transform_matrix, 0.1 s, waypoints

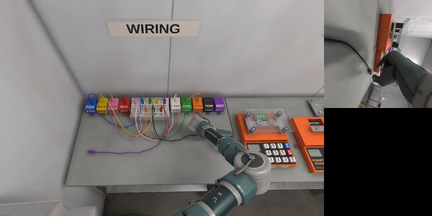R 431 -511 44, -68 -40 -61, 51 -86 0, 13, tips 15 27 124, 15 66 125, 7 44 74, -10 40 66, -21 39 60. Base. Camera 114 -176 910, 54 -2 -84, -2 -100 1
matrix: 0.527 0.510 -0.679 0.431 0.315 -0.860 -0.401 -0.511 -0.789 -0.002 -0.615 0.044; gripper: 0.013; thumb: 0.015 0.027 0.124; index: 0.015 0.066 0.125; middle: 0.007 0.044 0.074; ring: -0.010 0.040 0.066; little: -0.021 0.039 0.060
base: 0.000 0.000 0.000

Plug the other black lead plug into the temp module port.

matrix: 0.527 0.514 -0.677 0.424 0.317 -0.858 -0.405 -0.518 -0.789 -0.001 -0.615 0.038; thumb: 0.015 0.026 0.124; ring: -0.010 0.040 0.065
base: 0.000 0.000 0.001
